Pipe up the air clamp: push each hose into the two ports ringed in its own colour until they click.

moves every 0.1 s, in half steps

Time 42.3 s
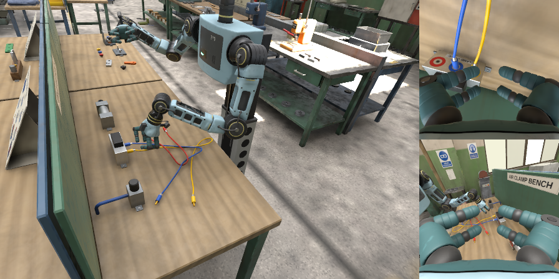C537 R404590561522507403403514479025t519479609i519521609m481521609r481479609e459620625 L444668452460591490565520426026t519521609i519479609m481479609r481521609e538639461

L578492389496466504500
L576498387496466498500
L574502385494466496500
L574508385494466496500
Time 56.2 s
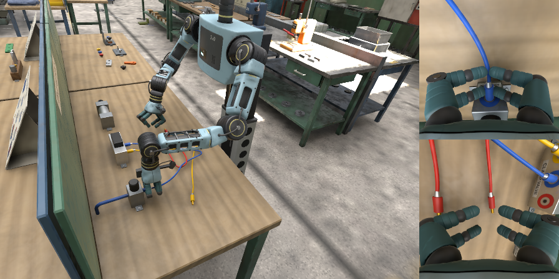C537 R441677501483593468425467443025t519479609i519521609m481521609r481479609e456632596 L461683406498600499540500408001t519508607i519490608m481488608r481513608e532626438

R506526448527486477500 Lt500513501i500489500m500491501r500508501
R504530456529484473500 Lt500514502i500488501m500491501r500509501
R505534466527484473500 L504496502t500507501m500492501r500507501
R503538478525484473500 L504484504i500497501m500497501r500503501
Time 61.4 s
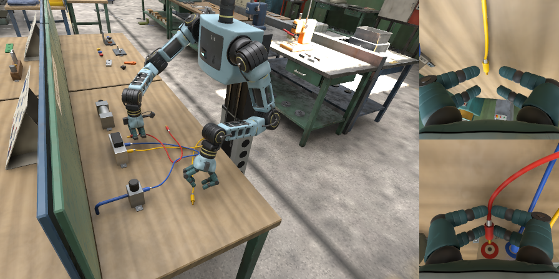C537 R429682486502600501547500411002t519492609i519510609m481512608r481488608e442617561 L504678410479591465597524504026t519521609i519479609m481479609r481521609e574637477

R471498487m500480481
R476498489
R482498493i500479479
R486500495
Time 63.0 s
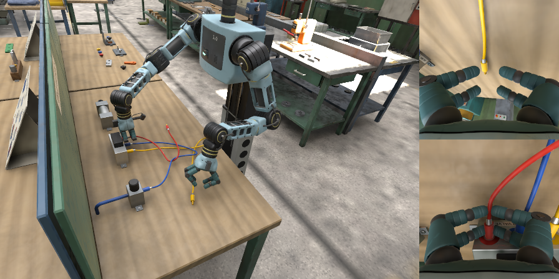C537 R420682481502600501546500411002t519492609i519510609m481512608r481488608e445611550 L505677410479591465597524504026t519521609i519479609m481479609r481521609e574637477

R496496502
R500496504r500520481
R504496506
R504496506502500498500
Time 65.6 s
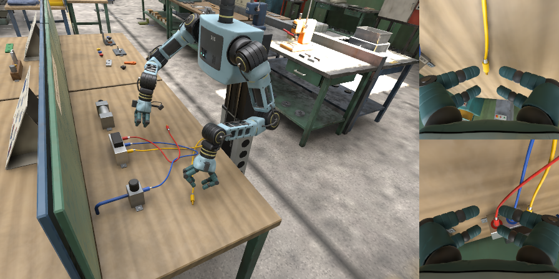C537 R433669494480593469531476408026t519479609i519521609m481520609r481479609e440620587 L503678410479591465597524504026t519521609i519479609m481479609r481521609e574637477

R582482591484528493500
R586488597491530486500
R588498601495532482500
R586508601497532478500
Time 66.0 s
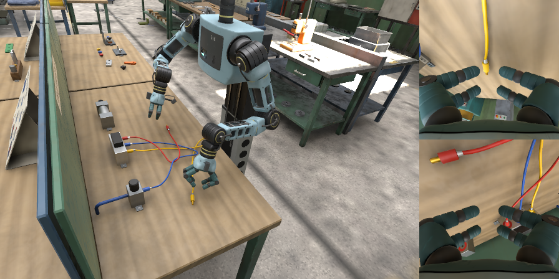C537 R446667508479591465514467407026t519479609i519521609m481520609r481479609e445622603 L503678410479591465597524504026t519521609i519479609m481479609r481521609e574637477

R584520601497534478500
R580530595497534478500
R571538581497530484500
R556540564498526488500
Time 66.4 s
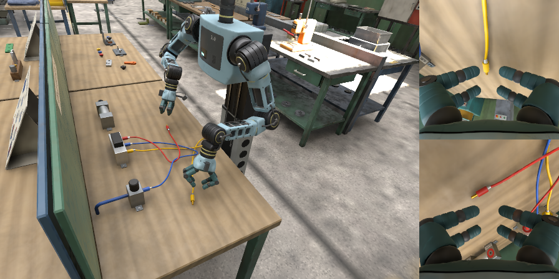C537 R459671524484593466493465407026t519479609i519521609m481520609r481479609e452621617 L503678410479591465597524504026t519521609i519479609m481479609r481521609e574637477

R535530539495536486500
R519518519491550480500
R506506506487572472500e526510511
R502502502485590469500
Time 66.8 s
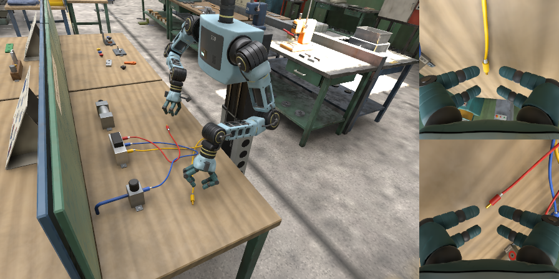C537 R463674528484593466467463413026t519479609i519521609m481520609r481479609e457621622 L503678410479591465597524504026t519521609i519479609m481479609r481521609e574637477

R500500502483600465500
R502500502483604463500
R502500502485598465500
R502500502485586471500
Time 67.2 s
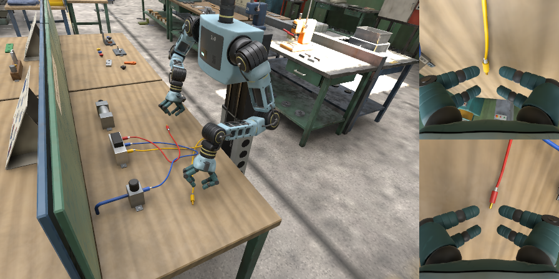C537 R463674528484593467420468449026t519479609i519521609m481520609r481479609e464624623 L503678410479591465597524504026t519521609i519479609m481479609r481521609e574637477

R500500502491560480500
hold
R500500500498512496500
hold
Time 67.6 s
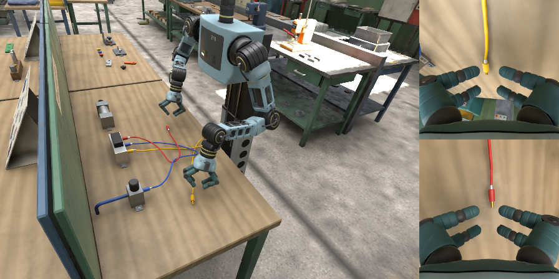C537 R463675528484593467407474473026t519479609i519521609m481520609r481479609e468626623 L504678410479591465597524504026t519521609i519479609m481479609r481521609e574637477

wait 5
R502498500
hold
hold
hold
R497512474512500496500
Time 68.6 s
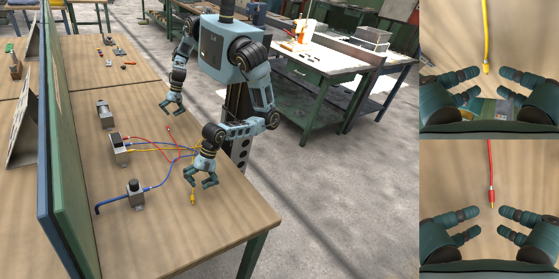C537 R463674528484593467407474473026t519479609i519521609m481520609r481479609e468626623 L503678410479591465597524504026t519521609i519479609m481479609r481521609e574637477

R494524448524498489500e488550404
R493538430535496485500e483560367
R493544430541496482500
R496554446541496480500
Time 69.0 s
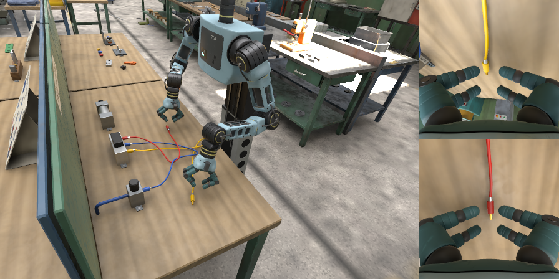C537 R462680520491598482406485469026t519479609i519521609m481520609r481479609e466635606 L503678410479591465597524504026t519521609i519479609m481479609r481521609e574637477

R499558464539496480500
R499556482528496487500
R502548492t500505500i500495500m500495500r500505500
R500534498
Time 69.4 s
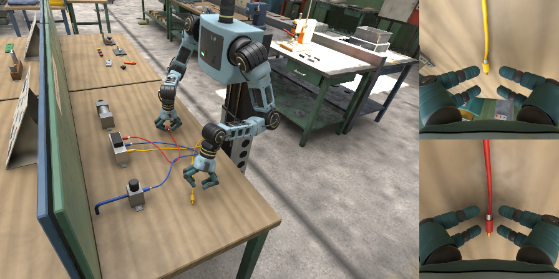C537 R462689515499600500406499466024t519480609i519520609m481519609r481480609e466637592 L503678410479591465597524504026t519521609i519479609m481479609r481521609e574637477

R500524502t500505500i500495500m500495500r500505500
Rt500505500i500495500m500495500r500505500
Rt500505500i500495500m500495500r500505500
R500506502t500505500i500495500m500495500r500505500
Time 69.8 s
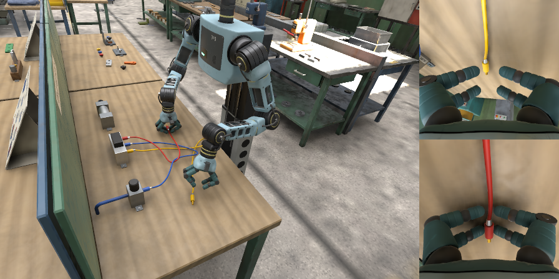C537 R462691515499600500406499465010t519487609i519514609m481514609r481486609e466638591 L504678410479591465597524504026t519521609i519479609m481479609r481521609e574637477

Rt500505500i500495500m500501500r500499500
Rt500505500i500495500
Rt500505500i500495500
Rt500501499i500498499m500498499r500502499
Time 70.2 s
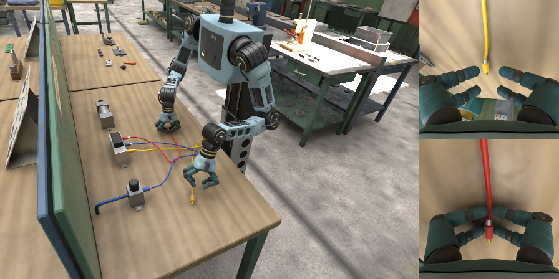C537 R462691515499600500406499465003t519491609i519511609m481514609r481485609e466638591 L504678410479591465597524504026t519521609i519479609m481479609r481521609e574637477

R500504502t500504497i500492495m500491496r500508496
R500498502t500507493i500488490m500487491r500513491
R500484502496500500500t500509493i500486489m500486490r500514490
R502458504486500505500i500487490
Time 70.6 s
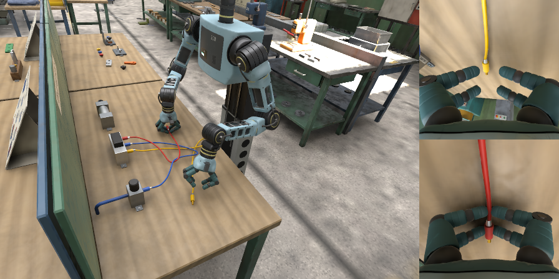C537 R462691515500600499406499465002t519492608i519510608m481512608r481487608e466638592 L503678410479591465597524504026t519521609i519479609m481479609r481521609e574637477

R502434506476500509500r500513491
R502424506470500513500
R502428506470500513500
R502450504478500509500
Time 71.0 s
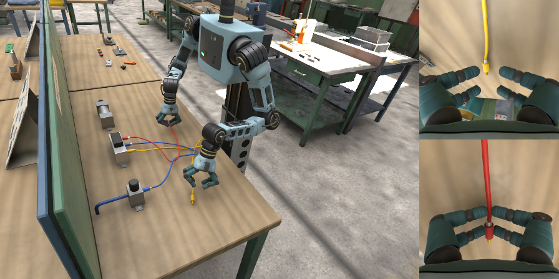C537 R462681515494599486406489466002t519492608i519510608m481512608r481487608e466636599 L504678410479591465597524504026t519521609i519479609m481479609r481521609e574637477

R502472502
hold
hold
hold
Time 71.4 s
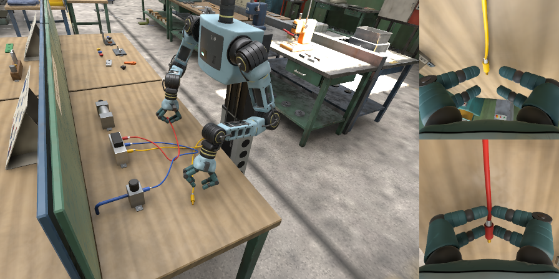C537 R462677515492598481407486467002t519492608i519510608m481512608r481487608e466636601 L503678410479591465597524504026t519521609i519479609m481479609r481521609e574637477

hold
R500500502500478504500
R500500502502452510500
R500500502507422516500e450476502
R500498504509402520500
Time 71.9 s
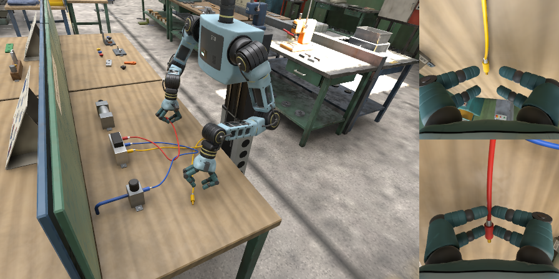C537 R462677515492598480416483449002t519492608i519510608m481512608r481487608e463634601 L504678410479591465597524504026t519521609i519479609m481479609r481521609e574637477

R500498502509390522500
R500500504509388522500
R502500504509394520500
R498498504507406518500
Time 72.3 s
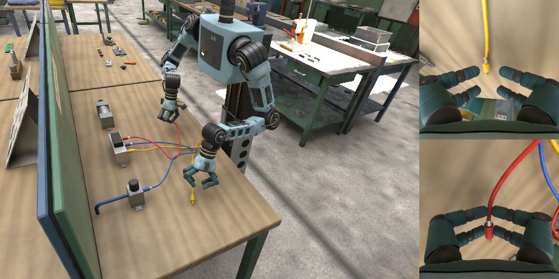C537 R462677515492598480463479410002t519492608i519510608m481512608r481487608e454629601 L503678410479591465597524504026t519521609i519479609m481479609r481521609e574636477

R484488511503432516500
R465478517496458512500
R445472528491472516500
R431472539487474523500
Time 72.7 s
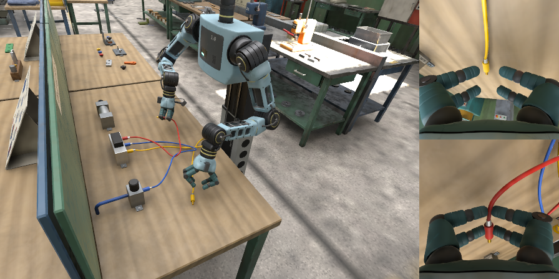C537 R458675517490597478494477403002t519492608i519510608m481512608r481487608e449624604 L504678409479591465597524504026t519521609i519479609m481479609r481521609e574636477

R420476547489472528500
R414480551493472532500
R404488554501470532500
R396494556511468530500
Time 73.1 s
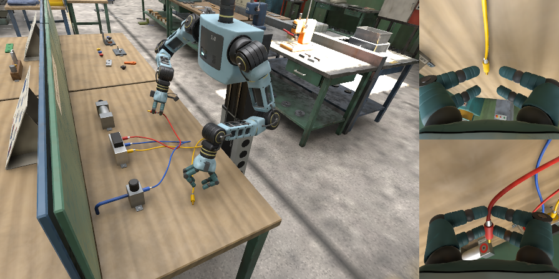C537 R444672524478593471513473405002t519492608i519510608m481512608r481487608e446615616 L504678410479591465597524504026t519521609i519479609m481479609r481521609e574636477

R392502552521468519500
R394510546526470509500
R405516534532474497500
R417520523533476485500
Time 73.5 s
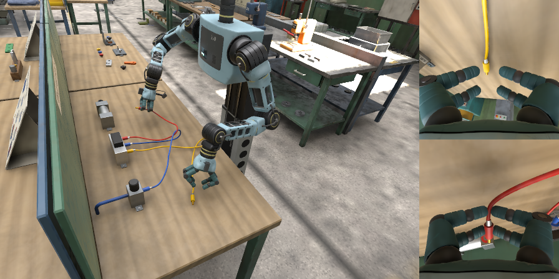C537 R427673531476595479531487406002t519492608i519510608m481512608r481487608e442608619 L503678410479591465597524504026t519521609i519479609m481479609r481521609e574636477

R426522513531476477500
R430524503529478473500
R434528497523478475500
R438532490519480479500
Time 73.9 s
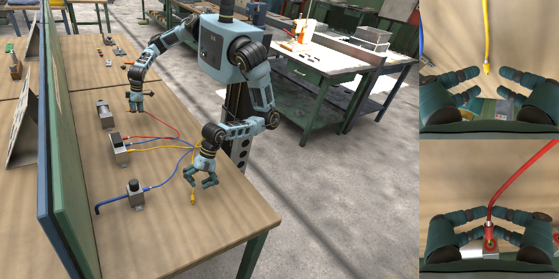C537 R415677533491599493542498409002t519492608i519510608m481512608r481487608e437608610 L503678410479591465597524504026t519521609i519479609m481479609r481521609e574636477

R448530488512486488500
R459524488
R476516491
hold
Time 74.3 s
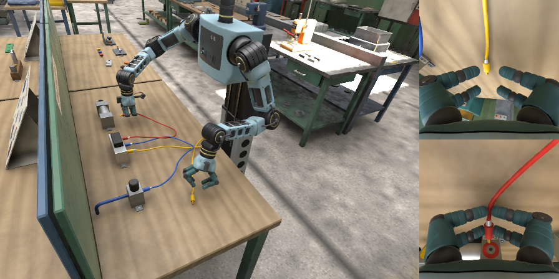C537 R408682531497600498547500412002t519492608i519510608m481512608r481487608e435610602 L503678410479591465597524504026t519521609i519479609m481479609r481521609e574636477

R498502500
hold
hold
R492498492502498496500t500512490i500482484m500483485r500518485
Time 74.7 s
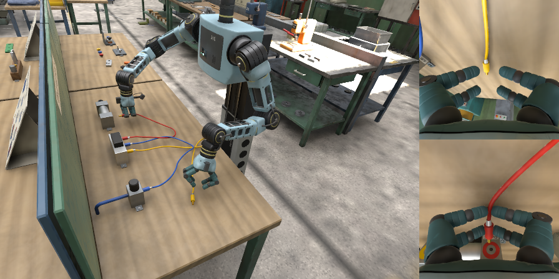C537 R407682531497600498547500412002t519492608i519510608m481512608r481487608e435610602 L503678410479591465597524504026t519521609i519479609m481479609r481521609e574636477

R483496485504498494500t500513489i500480482m500481483r500519483
R477496481m500481482
R475496481
R477498487r500519482
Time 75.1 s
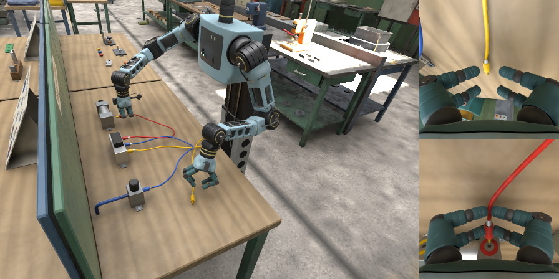C537 R404682528500600500548500412002t519492608i519510608m481512608r481488608e434610597 L503678410479591465597524504026t519521609i519479609m481479609r481521609e574636477

R484498491500500500500
R486500495
R488502494
R488502494
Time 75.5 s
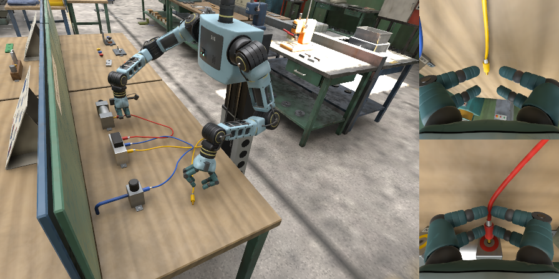C537 R401682527500600500548500412002t519492608i519510608m481512608r481488608e433610595 L503678410479591465597524504026t519521609i519479609m481479609r481521609e574636477

R486500493
R480498491
R473498485
R467498481r500519483
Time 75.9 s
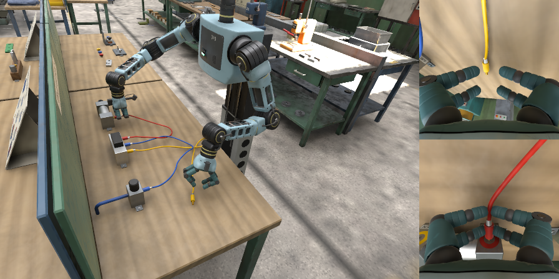C537 R399682525500600500548500412002t519492608i519510608m481512608r481488608e433610592 L504678410479591465597524504026t519521609i519479609m481479609r481521609e574636477

R467498481
R469498485
R476498489
hold
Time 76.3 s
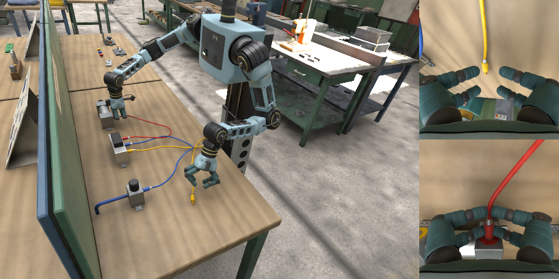C537 R397682525499600500548500412002t519492608i519510608m481512608r481488608e433610589 L504677410479591465597524504026t519521609i519479609m481479609r481521609e574636477

R480498491
R488498494
R496498500
R502498502e496494510
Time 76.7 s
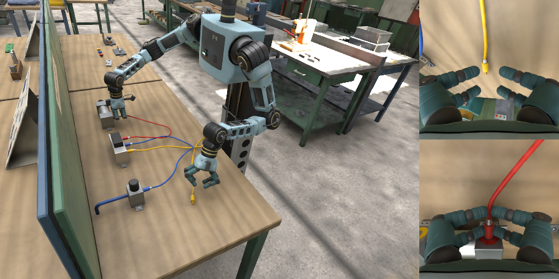C537 R397682525499600499548500412002t519492608i519510608m481511608r481488608e433610590 L504678410479591465597524504026t519521609i519479609m481479609r481521609e574637477

R504498504e494492508
R504498504
R504498502
hold
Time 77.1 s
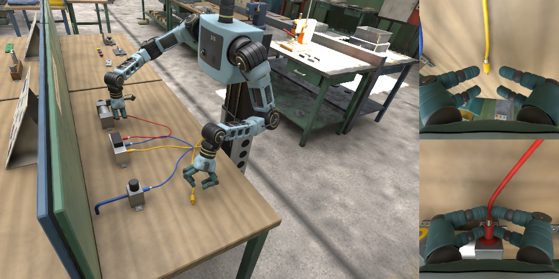C537 R398682525499600500548500412002t519492608i519510608m481511608r481488608e432609591 L503678410479591465597524504026t519521609i519479609m481479609r481521609e574637477

hold
hold
hold
R504498504
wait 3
Rt500511490i500483484m500483485r500517485 L492506500512500494500
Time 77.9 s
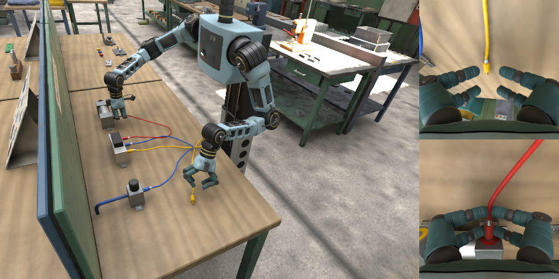C537 R398682525500600500548500412002t519492608i519510608m481512608r481488608e432609592 L503678410479591465597524504026t519521609i519479609m481479609r481521609e574636477

Rt500503496i500492493m500492493r500508493 L484516499524500487500
R504498502t500492500i500506500m500504500r500496500 L478526497533500481500
Rt500488501i500511501m500509501r500492501 L478532495539500476500
Rt500488502i500512502m500509502r500492502 L482536497543500474500
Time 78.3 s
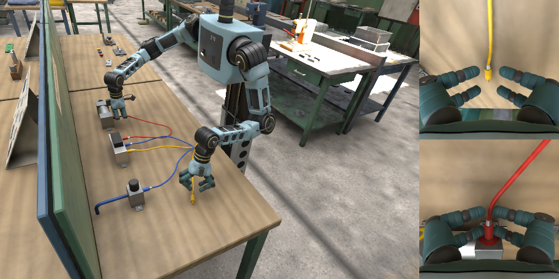C537 R398682525500600500548500412013t519485608i519514608m481515608r481484608e432609592 L500682409488597479599514507026t519521609i519479609m481479609r481521609e566638469

R502494502t500494501i500508501r500494501 L488540498543500474500
R502484502i500503500r500497500 L492544498531500481500
R504472504m500501500r500499500 L496544498520500489500t500495500i500505500m500505500r500495500
R515460513496502508500 L500534500
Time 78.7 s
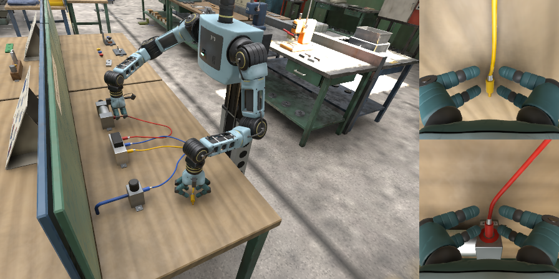C537 R398680525500600500548500412026t519479609i519521609m481521609r481479609e432609592 L499689409499600499600501509024t519520609i519480609m481480609r481520609e557639460

R525454525491502516500m500499500r500501500 L502522502t500495500i500505500m500505500r500495500
R531454537483504527500 L502512504t500495500i500505500m500505500r500495500
R534458543479506533500 Lt500495500i500505500m500505500r500495500
R534462549477506537500 Lt500495500i500505500m500505500r500495500
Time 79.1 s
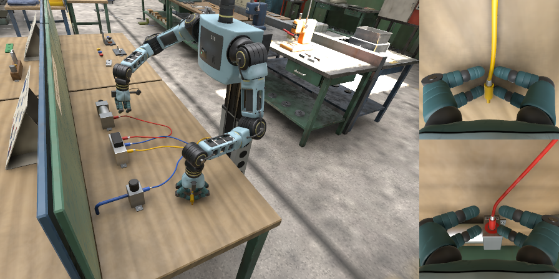C537 R402673530487599493546500411026t519479609i519521609m481520609r481480609e434606605 L499692409500600500600500509010t519513609i519487609m481486609r481514609e556638460

R534464555477506537500 Lt500495500i500505500m500499500r500501500
R541460571481508533500 Lt500495500i500505500
R545458588487510527500 Lt500495500i500505500
R548456606497510516500 Lt500501500i500501500
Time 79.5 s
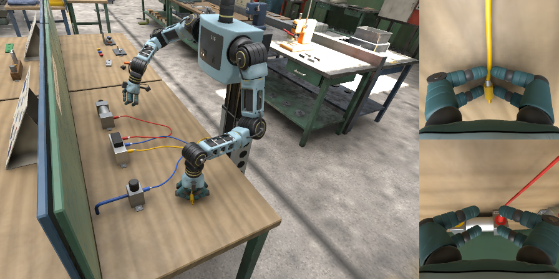C537 R407667540467593483542498409026t519479609i519521609m481520609r481480609e440600623 L499691409500600500600500509003t519509609i519490609m481485609r481514609e556639460

R546460616504512506500 L502504500t500497497i500506496m500506497r500494497
R545464620512512494500 L502496500498500500500t500493495i500511492m500511493r500489493
R541470619517514483500 L504484500494500502500t500491493i500514489m500514490r500486490
R536476609517514477500 L504458502486500509500m500513491
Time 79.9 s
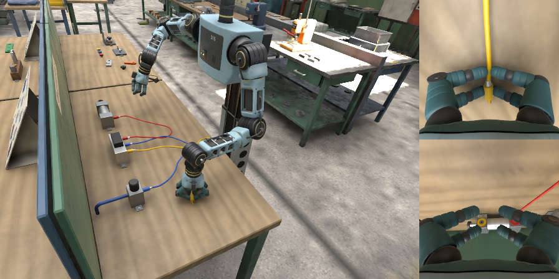C537 R414661559466593489536502407026t519479609i519521609m481520609r481480609e447587637 L499691409499600500600501509002t519509608i519491609m481487608r481512608e556639460

R532482595515512477500 L504434504479500515500
R525488575509510482500 L505422514473506519500
R520494555 L507424524469512519500
R513498534 L505438538469520515500e560494550
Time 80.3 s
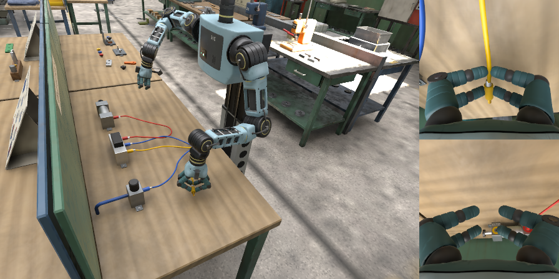C537 R419658572475597496531504405026t519479609i519521609m481520609r481480609e453576642 L499680411491599487599510506002t519509608i519491608m481487608r481512608e564638465

L504452546468524513500
L502470548472524509500
L500482542478522507500
L501492528
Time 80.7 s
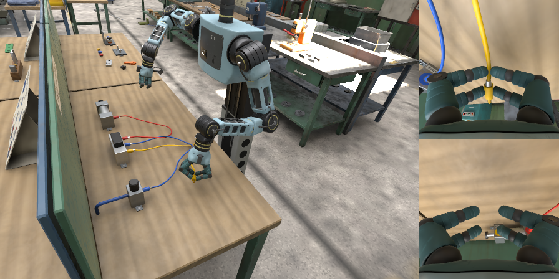C537 R419659574476597497531504405026t519479609i519521609m481520609r481480609e454575643 L499674417482594472598516491002t519509608i519491608m481487608r481512608e573637472

R502498500
hold
hold
hold
hold
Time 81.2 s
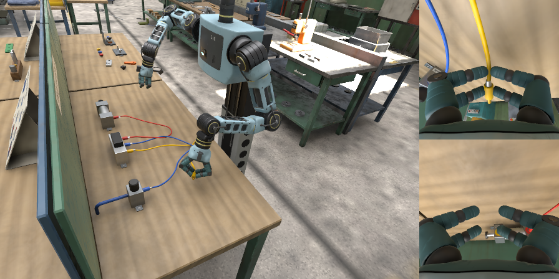C537 R419658574476597497531504405026t519479609i519521609m481520609r481480609e454575643 L499674419481594471598516487002t519509608i519491608m481487608r481512608e574636474

hold
R500500500 L502500498
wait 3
L504500500
hold
hold
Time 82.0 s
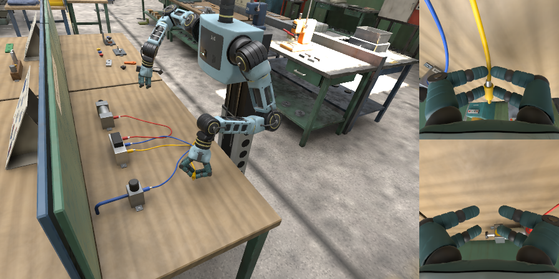C537 R419659574476597497531504405026t519479609i519521609m481520609r481480609e454575643 L499674419481594471598516487002t519509608i519491608m481487608r481512608e574636473

hold
B500497500
R502498500 B501490498
B503478495
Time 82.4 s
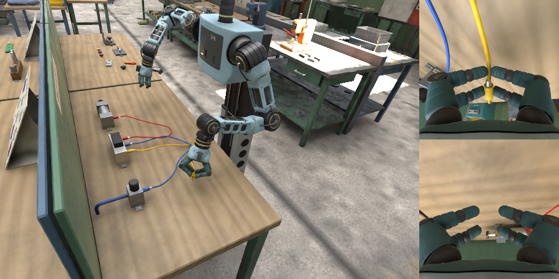C537 R418658576476597497530505405026t519479609i519521609m481520609r481480609e453575644 L498674420480594471598517487002t519509608i519491608m481487608r481512608e573636475

B505466493
B507455491
B508448489
B509442488
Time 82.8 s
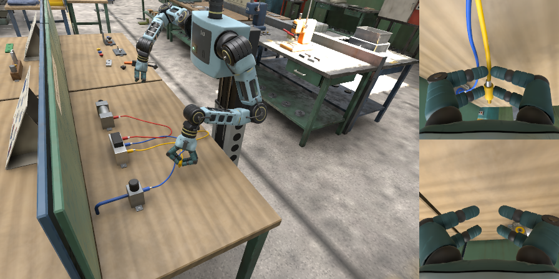C537 R407659595476597497528504404026t519479609i519521609m481520609r481480609e446575660 L482674438480594472597516484002t519509608i519491608m481487608r481512608e561636488

B510439487
B510437487
B509439487
B509443488
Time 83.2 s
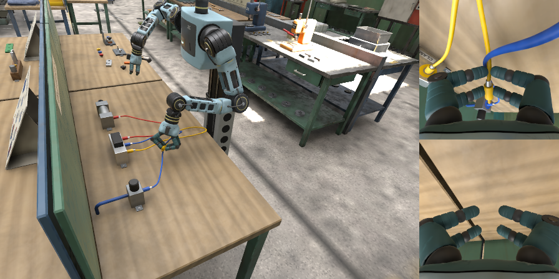C537 R394659621476597498524504403026t519479609i519521609m481520609r481480609e434575684 L463674460479594472597516481002t519509608i519491608m481487608r481512608e544636507

B508450489
B507458491
B505468494
B503479496
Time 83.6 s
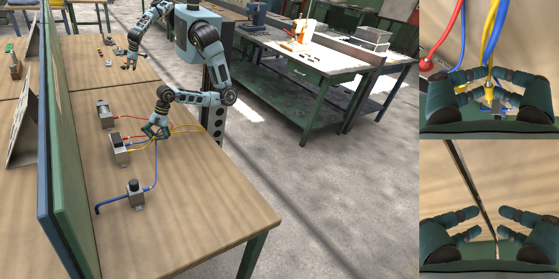C537 R385659637476597499522504403026t519479609i519521609m481520609r481480609e427575701 L451674474478594472596516478002t519510609i519491609m481487608r481512608e532636521

hold
L502500506
hold
hold
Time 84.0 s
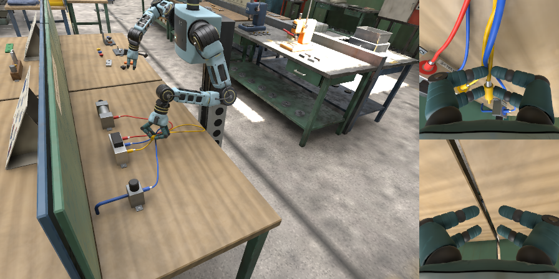C537 R386658637476597499522504402026t519479609i519521609m481520609r481480609e426575703 L451674475478594473596516478002t519510609i519491609m481487608r481512608e531636523

hold
hold
hold
hold
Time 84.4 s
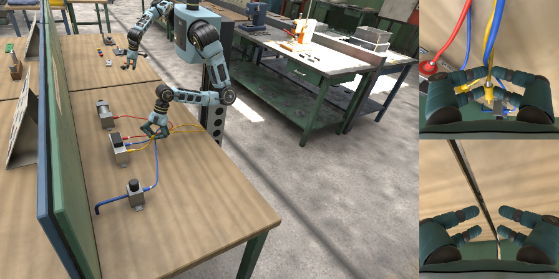C537 R385659638476597499522504402026t519479609i519521609m481520609r481480609e426575703 L451674475478594473596516478002t519510609i519491609m481487608r481512608e531636523

hold
L500484504498510498500
L496470506496520494500
L492454512492530492500
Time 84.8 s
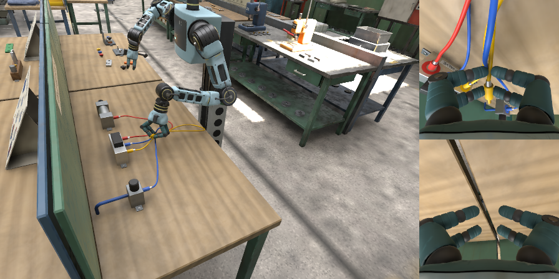C537 R385658638476597499522504402026t519479609i519521609m481520609r481480609e426575703 L450671475478594473595514472002t519510609i519491609m481487608r481512608e531636522

L489448518490538492500
L485444527490542492500
L481446535492544492500
L479450539494544492500
